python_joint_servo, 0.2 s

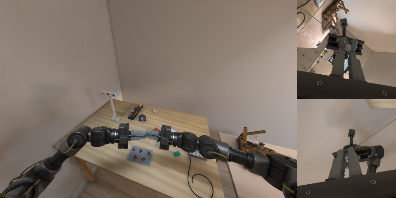R joints 62 29 -87 106 -2 8 -2, 481 88 291, 7 100 -3, -42 0 -91, 9. L joints 22 41 -19 127 -49 2 -5, 459 105 301, 31 -94 -15, 43 0 90, 10. Torso joints 789. Base. Camera 138 17 727, 83 16 -53, 18 -98 0
right.servo_j([1.084, 0.502, -1.524, 1.858, -0.039, 0.142, -0.036])
right.gripper.move(0.009)
left.servo_j([0.384, 0.708, -0.339, 2.216, -0.849, 0.031, -0.085])
left.gripper.move(0.010)
torso.move(0.789)
base.move(0.000, 0.000, 0.000)

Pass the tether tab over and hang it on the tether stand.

right.gripper.move(0.007)
left.servo_j([0.384, 0.708, -0.339, 2.215, -0.849, 0.031, -0.086])
left.gripper.move(0.007)
